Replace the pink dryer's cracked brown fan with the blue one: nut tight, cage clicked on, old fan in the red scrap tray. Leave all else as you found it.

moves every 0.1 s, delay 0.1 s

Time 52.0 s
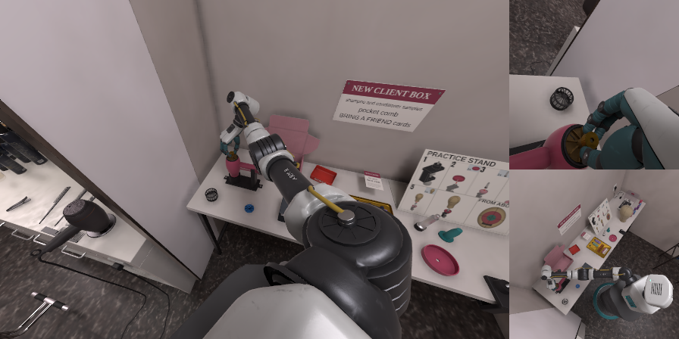C547 R474630400500600499414499450014t515532624i524561625m506561625r490543556l478542551e510577338 E455547

R500498498500517500500t500496500i500504500m500504500
R501498498500523500500t500496500i500506500m500507500r500499502l500499501
R501498497500524500500i499506500m500505500r500497503l500500503
R501498497500525500500t500498500i500503500r500499505l500499504
R500498497500533501500r500499503
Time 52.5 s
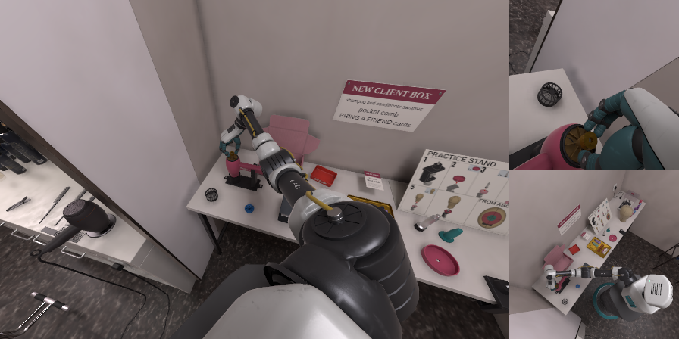C547 R474630399501600500403501475025t515527625i524567625m506567625r490542557l478541552e520590334 E455547

R500498498500544500500r500501505l501498505
R500499497500552500500r500499505l501498503
R499498498500555501500r500499505l501499503
R499498498500556501500l500500502
R499498498500558500500
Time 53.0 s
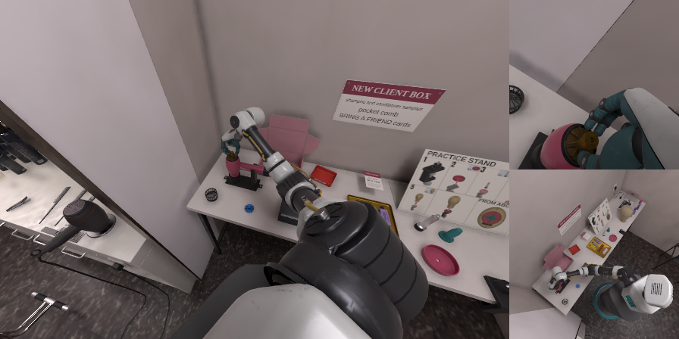C547 R474630399501600500407501536027t515526625i524568625m506567625r490541564l479539558e533605324 E455547

R499499499500560500500
R499499499500561500500
R499499499500561499500
R499499498500561499500
R499498498499561499500
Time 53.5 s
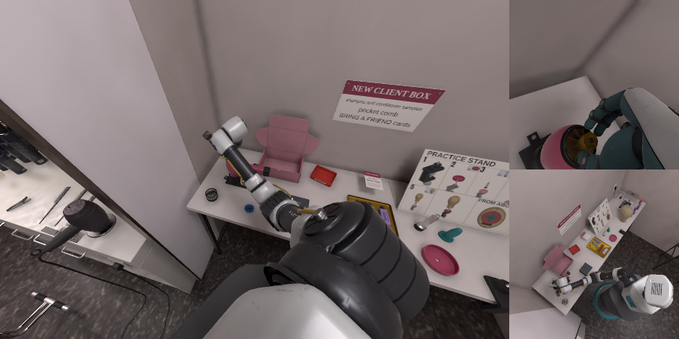C547 R474630400499600500478500598027t515526625i524568625m506567625r490540566l478539559e517614313 E455547

R499498499499562499500
R500498499499560499500
R500498498499556499500
R500497497500550499500
R500497497500533499500
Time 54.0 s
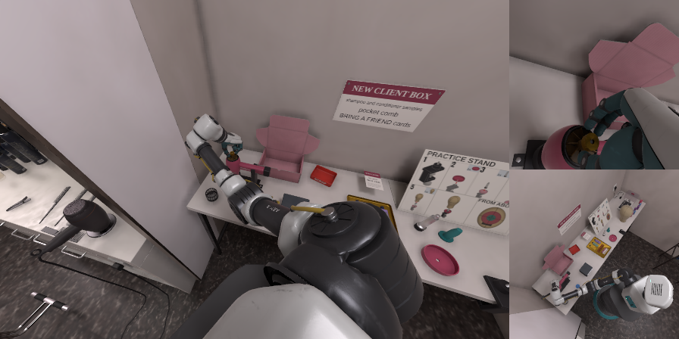C547 R475630400499600500576501565027t515526625i524568625m506567625r490540566l478539559e495602316 E455547

R500497497500515499500
hold
R500498498
hold
hold
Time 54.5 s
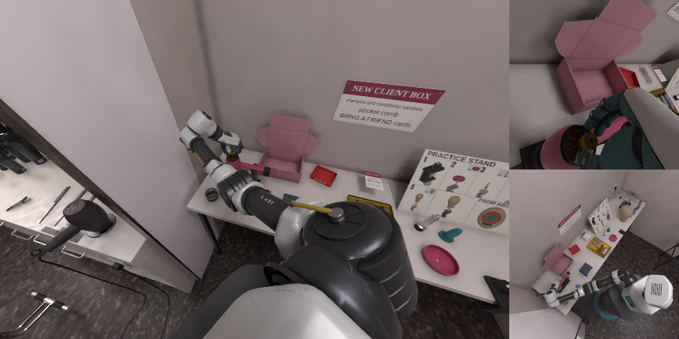C547 R475630399500600500592500540027t515526625i524568625m506567625r490540566l478539559e490595319 E455547

Rt500506500i500495500m500495500
hold
Rt500506500i500495500m500495500
Rt500501500i500495500m500495500
R501498499500499500500i500495500m500494500
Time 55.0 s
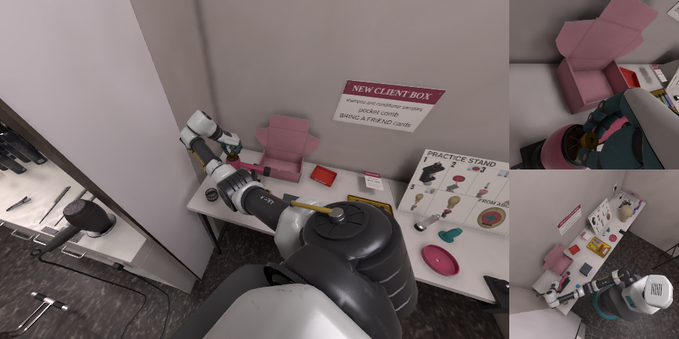C547 R474630399500600500592500540018t515530625i524563625m506563626r490540566l478539559e490594319 E455547

Ri499494500m500500499
Rt500509498i499498499m500498498
R499498498500497500500t501516495i499497498m500496497r500500497l501500498
R499498498500481500500t501518495i499496498m500494498
R500498498500464500500t501513496i499496498m499495498r500500497l501501497
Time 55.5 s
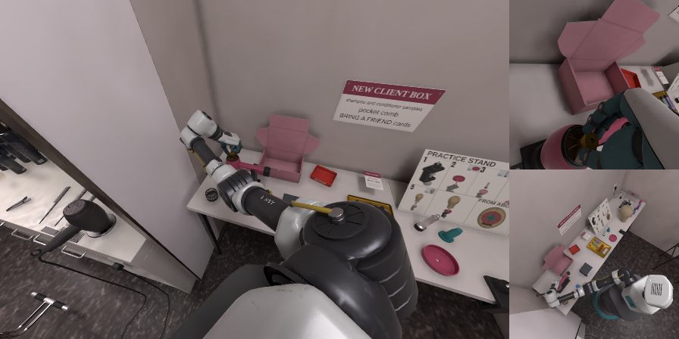C547 R474630399500600500590500544015t515532624i524561625m507561625r490540565l479539558e490595319 E455547

R501498498501450500500i499495498m499494498r500500497
R501498499501443500500i499494498r500500497l501500498
R501498499500440500500t500512496m500494498r500500497l500500498
R501498499500440500500t500514496i499493498m500494498r500500497l500500498
R500498499500440500500t500516495i498492498m500493498l500500498
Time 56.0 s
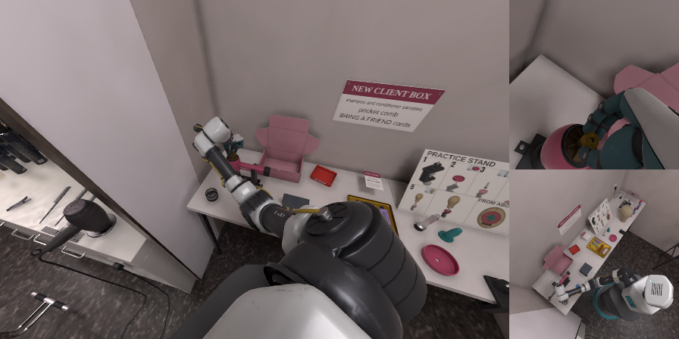C547 R475630400500600499525500597014t516532624i524561625m506561625r490540560l479540555e505611312 E455547

R500498499500439501500r500501497l500501498
R500498499500439501500t499516495l500501498
R500498498500439501500m500494497l500501498
R500498498500441501500
R500498499499443501500r500501499l500501499
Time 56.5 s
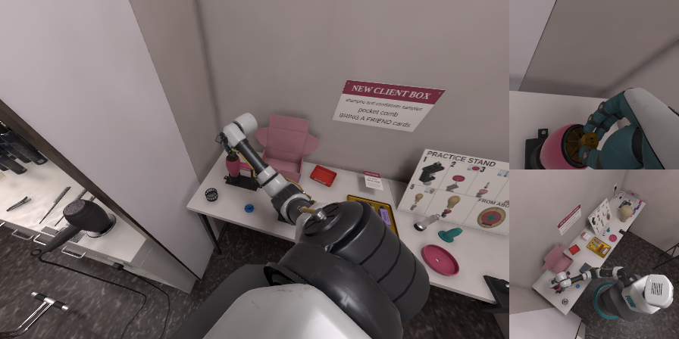C547 R474630399501600500431500572014t516532624i523561625m506560625r490541557l478541552e529611318 E455547

R500498499499445500500
R500498499499446500500
R500498499500449501500t499516495i499492497r499501499
R499498499500459501500
R499498499500469501500
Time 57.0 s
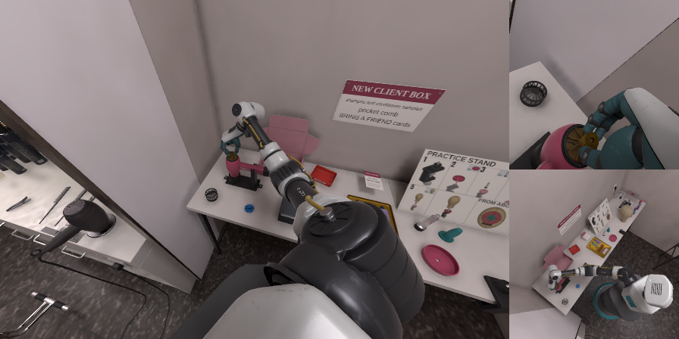C547 R474630399500600500400500492014t516532624i523561625m506560625r490542556l478542551e527597330 E455547

R500498498500475500500
R500498498500476500500
R500498498500478499500
R500498498500485500500
hold
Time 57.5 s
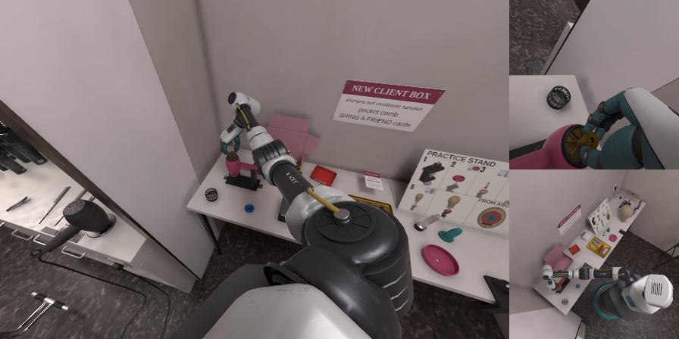C547 R474630399500600499412500453014t516532624i524561625m506560625r490542556l478542551e513582337 E455547

hold
R500498498501500499500t498516495m500494498r500501500
hold
hold
hold
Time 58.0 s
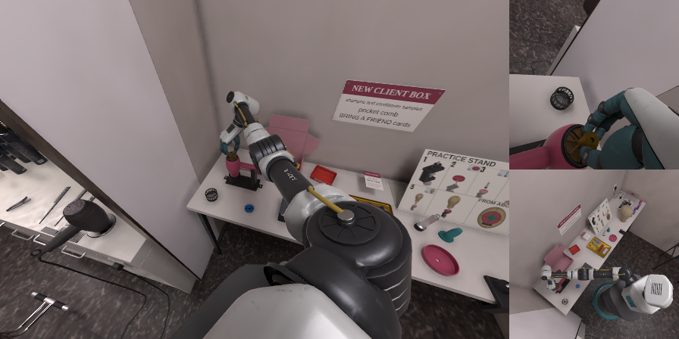C547 R474630400500600500414500450014t515532624i524561625m506561625r490543556l478542551e510578338 E455547

Rt499508498i499496499m500497499
R500497498500502500500t501500500i500499500m500499500
R500497498500509500500t500498500i500502500m500502500
R500498498500517500500t500496500i500504500m500504500
R501498498500523500500t499496500i500506500m500506500r500499502l500499501
R501498497500524500500i500506500r500500504l501498505
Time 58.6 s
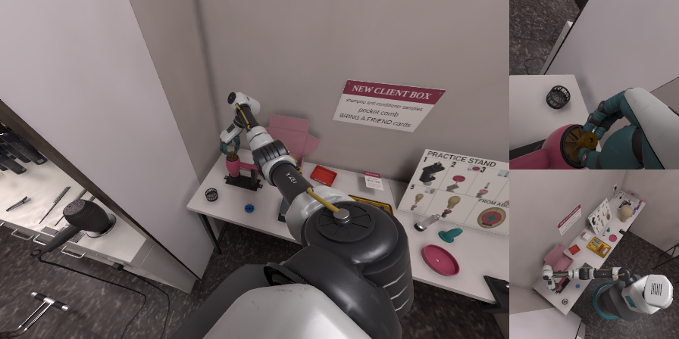C547 R474630400500600500409500459019t516529625i524563625m506562625r490543556l478542551e515584336 E455547

R501498497500525500500i500503500r500499505l500499503
R500499497500534500500r500499503l501498505
R500498498500544500500i500499500r500497504l501499504
R500498498500551500500r500499504
R499498498501554501500r500499504l500500502
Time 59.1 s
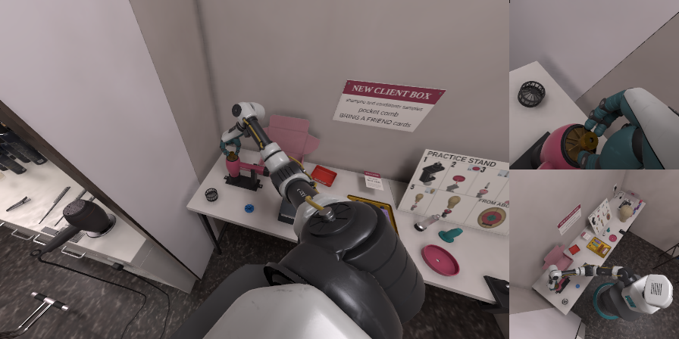C547 R474630399501600500400501502027t515526625i524568625m506567625r490542561l478540556e529599329 E455547

R499498498501556501500l500500502
R499499498500558500500r500500502
R499498499500559500500
R499499498500561500500
R499499499500561500500
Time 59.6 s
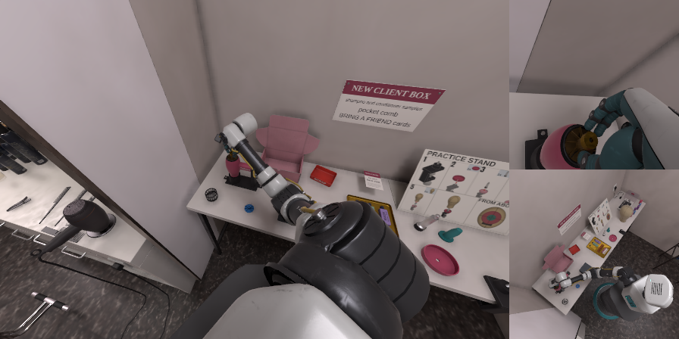C547 R474630399500600500449500586026t515526625i524567625m506567625r490540566l479539560e527612317 E455547

R499499499499562499500
R499498499499562499500
R499498498499562499500
R500499498499560499500
R500498498499555499500
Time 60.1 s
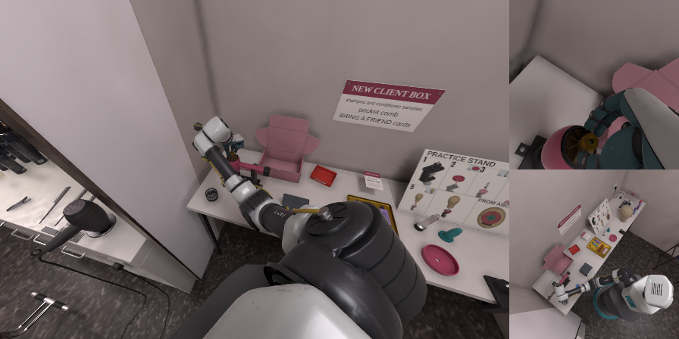C547 R474630400499600500547501588026t515526625i524567625m506567625r490540566l479539560e502609313 E455547

R500497498500550499500
R500497497500533499500
hold
hold
R500498498500500500500
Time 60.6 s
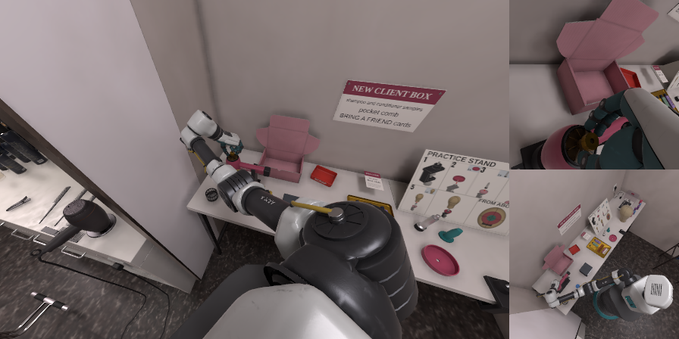C547 R475630399500600500592500540026t515526625i524567625m506567625r490540566l479539560e490595319 E455547

hold
hold
Rt500507500i500495500m500495500
hold
Ri500495500m500495500
